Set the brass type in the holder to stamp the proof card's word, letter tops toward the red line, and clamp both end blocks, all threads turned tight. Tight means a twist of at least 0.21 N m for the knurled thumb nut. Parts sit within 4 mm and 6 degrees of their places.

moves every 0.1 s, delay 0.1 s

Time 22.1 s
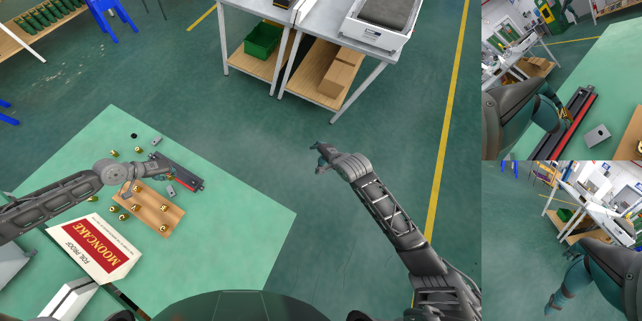C569 R581664310501600500500500600096t515488623i521606624m504606625r487607622e621618204 L420664295500600499420499440011t515471624i515436625m506455563r490457556e356575216

L488514526502475501500
L494521515502486500500
L498522505500494500500
L499517501
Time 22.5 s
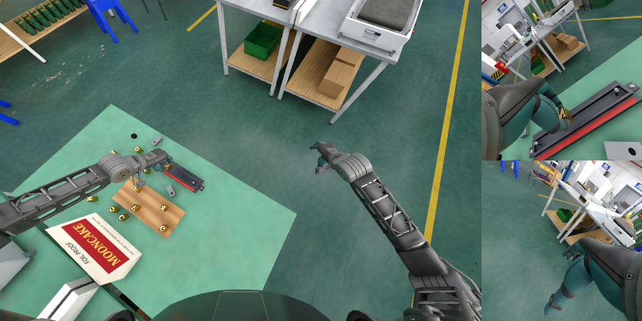C569 R581664311501600500500500600096t515488623i521606624m504606625r487607622e621618204 L415670306501600500447500415011t515471624i515436625m506455563r490457556e358577221

L500509500
L500504500
hold
hold
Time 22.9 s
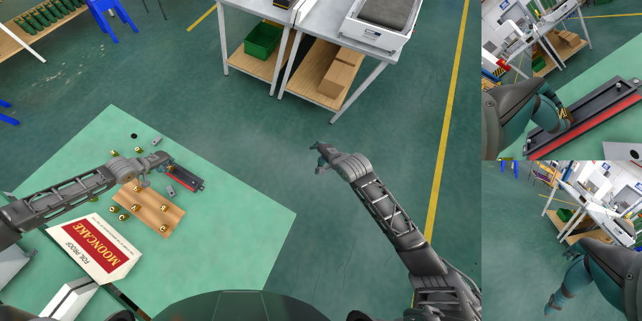C569 R581664310501600500500500600096t515488623i521606624m504606625r487607622e621618204 L415675306500600499449500414011t515471624i515436625m506455563r490457556e359579222

hold
L500499499502500500500
L500499499503500500500
L500501499
